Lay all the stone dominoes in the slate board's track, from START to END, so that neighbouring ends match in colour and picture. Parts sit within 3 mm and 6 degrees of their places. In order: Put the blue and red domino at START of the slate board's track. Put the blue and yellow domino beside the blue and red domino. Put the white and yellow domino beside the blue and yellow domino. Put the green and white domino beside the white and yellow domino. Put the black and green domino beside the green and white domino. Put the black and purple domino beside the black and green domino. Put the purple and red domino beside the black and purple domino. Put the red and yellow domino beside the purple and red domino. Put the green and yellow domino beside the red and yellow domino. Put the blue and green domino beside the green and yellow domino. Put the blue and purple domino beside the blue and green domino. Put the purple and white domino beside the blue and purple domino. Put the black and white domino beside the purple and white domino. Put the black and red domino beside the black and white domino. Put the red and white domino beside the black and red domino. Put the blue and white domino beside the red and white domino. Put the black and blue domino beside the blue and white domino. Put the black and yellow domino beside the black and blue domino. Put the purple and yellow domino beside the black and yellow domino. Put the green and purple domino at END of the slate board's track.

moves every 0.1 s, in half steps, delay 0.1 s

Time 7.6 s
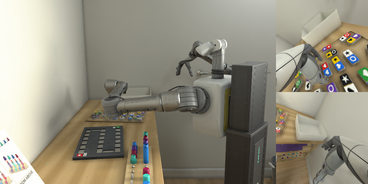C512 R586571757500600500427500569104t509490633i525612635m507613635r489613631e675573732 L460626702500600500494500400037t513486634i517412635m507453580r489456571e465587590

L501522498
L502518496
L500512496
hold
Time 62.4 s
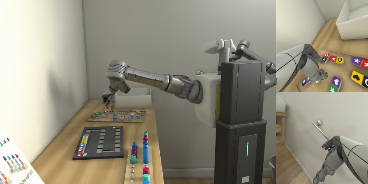C512 R683571778500600500469500595104t509490633i525612635m507613635r489613631e749573713 L444621710500600499570499428020t514475635i516424636m507453580r489456571e470543607

L402506484502542501500
L424508487504534502500
L450508490501524503500
L477506494
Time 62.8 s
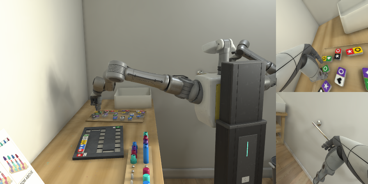C512 R682571778500600500469500595104t509490633i525612635m507613635r489613631e749573713 L424623707501600500546500411020t514475635i516424636m507453580r489456571e470544608

L493500497
hold
hold
hold
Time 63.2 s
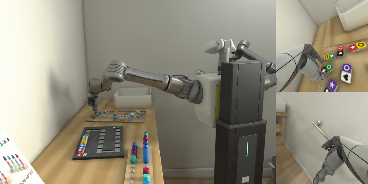C512 R682571778500600500469500595104t509490633i525612635m507613635r489613631e749573713 L421624706500600500541500409020t514475635i516424636m507453580r489456571e470544609

hold
L503498499
L504496502
hold
hold
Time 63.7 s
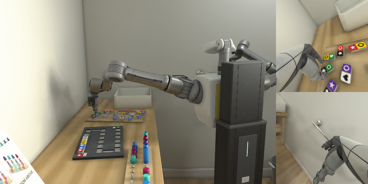C512 R682571778500600500469500595104t509490633i525612635m507613635r489613631e749573713 L421624707500600500541500409020t514475635i516424636m507453580r489456571e470544609

hold
L501510498e500498509
L501520498e500498515
L501526498
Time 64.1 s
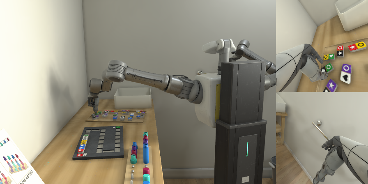C512 R682571778500600500469500595104t509490633i525612635m507613635r489613631e749573713 L421625707500600500541500409020t514475635i516424636m507453580r489456571e470544610

L501524498
L501520498
L503512499
L503504499e497508503
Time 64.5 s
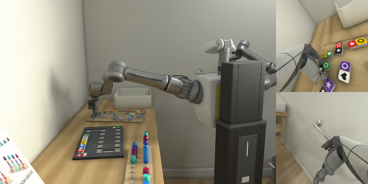C512 R682571778500600500469500595104t509490633i525612635m507613635r489613631e749573713 L421630707500600500541500409020t514475635i516424636m507453580r489456571e469544612

hold
hold
hold
Lt500497500i500504500
Lt501494500i500507500
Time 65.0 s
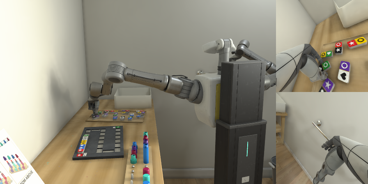C512 R682571778500600500469500595104t509490633i525612635m507613635r489613631e749573713 L421631707500600500541500409020t514475635i516424636m507453580r489456571e469545612

Lt501494500i500507500
Lt501495500i501507500
Lt500499499i500503499
Lt500493498i501508497m500500499r500500499
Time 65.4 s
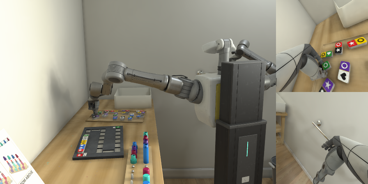C512 R682571778500600500469500595104t509490633i525612635m507613635r489613631e749573713 L421631707500600500541500409012t515470635i516430636m507453580r489456571e469545612

Lt501487496i502513495m500500496r500500497
Lt502483495i503516495
Lt501483495m500500496r500500497
L501490498t501484496m500500497r500500497
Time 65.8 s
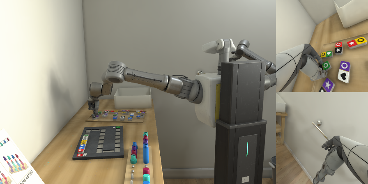C512 R682571778500600500469500595104t509490633i525612635m507613635r489613631e749573713 L421631707500600500541500409010t515469634i517433635m507453577r489456569e469545612

L501482498t501485496m500500497r500500497
L501470498t501484496m500500497r500499497
L503460495500502500500t502484495m500500497r500499497
L502446477498512499500t502484495m500500497r500499497
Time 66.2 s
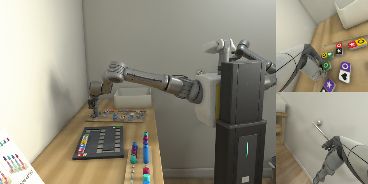C512 R682571778500600500469500595104t509490633i525612635m507613635r489613631e749573713 L421628707500600500541500409010t515469634i517432635m507453573r489456565e469545611

L502442453493526497500t502484495m500500497r500499497
L504456425486544496500t502485496m500499497
L505476403482558496500
L505492388479568497500
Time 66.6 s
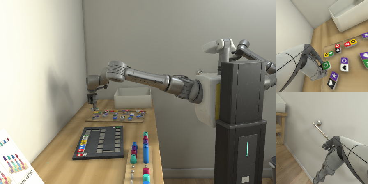C512 R683571778500600500469500595104t509490633i525612635m507613635r489613631e749573713 L421618698500600495525495403010t515469634i517432635m507452569r489454561e471543604

L507496380477572498500
L508498376478574501500
L510498373481574502500
L509498370488574501500
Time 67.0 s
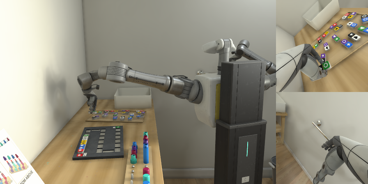C512 R682571778500600500469500595104t509490633i525612635m507613635r489613631e749573713 L422617674494598482477481405011t515469634i517432635m507452568r489454561e472544596

L507498369496574500500
L506498366503574495500e515512452
L506500368505574489500e510516465
L504502367508576484500
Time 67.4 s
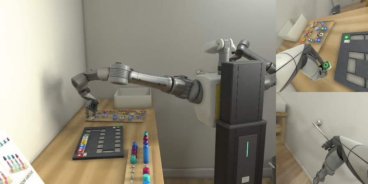C512 R682571778500600500469500595104t509490633i525612635m507613635r489613631e749573713 L423617647484597485433478430011t515469634i517432635m507452568r489454561e476545585

L502506371507574481500
L501514384506564478500
L501524402503554479500
L501532426501542483500
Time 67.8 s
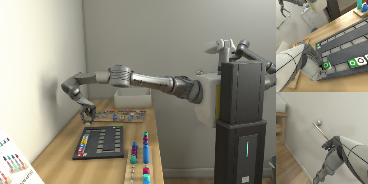C512 R682571778500600500469500595104t509490633i525612635m507613635r489613631e749573713 L423619622491600499405491471011t515469634i517432635m507452568r489454561e476547582

L501534450499528488500
L502522472498514495500
L501508487498506499500
hold
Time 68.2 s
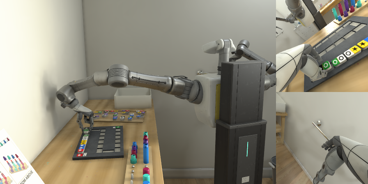C512 R682571778500600500469500595104t509490633i525612635m507613635r489613631e749573713 L424625611500600501400500492011t515469634i517432635m507452568r489454561e474547588

L503496499
L503498499
L504504502497496501500
L504512502
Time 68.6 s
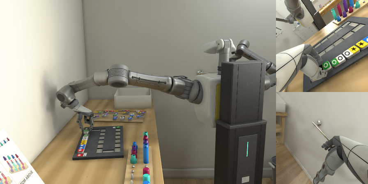C512 R682571778500600500469500595104t509490633i525612635m507613635r489613631e749573713 L424626611500600500400500493011t515469634i517432635m507452568r489454561e474547588

L504512500500496500500
L503510499
L503506499
L503502499
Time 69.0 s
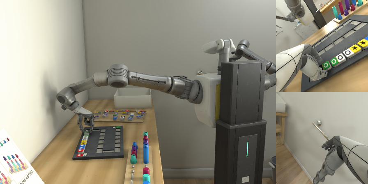C512 R682571778500600500469500595104t509490633i525612635m507613635r489613631e749573713 L424628611500600500400500490011t515469634i517432635m507452568r489454561e474547589

hold
L501498498
hold
hold
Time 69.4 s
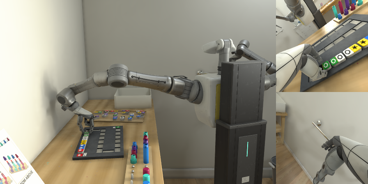C512 R682571778500600500469500595104t509490633i525612635m507613635r489613631e749573713 L424629611500600500400500490011t515469634i517432635m507452568r489454561e474547589

Lt503488497i501511497r500499499
Lt501496499i500504499r500499500
Lt500501500i500499500r500501500
L503498499r500501501
Li500499500
